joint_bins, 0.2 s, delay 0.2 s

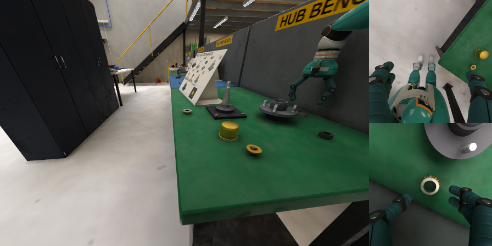R joints 32 102 -60 49 125 -73 -47, 249 -780 72, -1 1 -100, 100 1 -1, 67, tips 0 -43 146, 12 41 146, -12 41 147. L joints 124 31 -72 86 -63 96 -5, 366 -66 320, 0 0 -100, 0 -100 0, 126, tips 0 75 145, 12 -74 147, -12 -74 147. Torso joints 481. Camera 179 -58 216, 69 -56 -45, -63 -78 0

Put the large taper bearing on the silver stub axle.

128 128 128 127 128 128 127 136 128 128 128 128 128 128 128 128 128 128 128 128 128 128 128 128 255 128 128 128 128 128 128 128 128 128 128
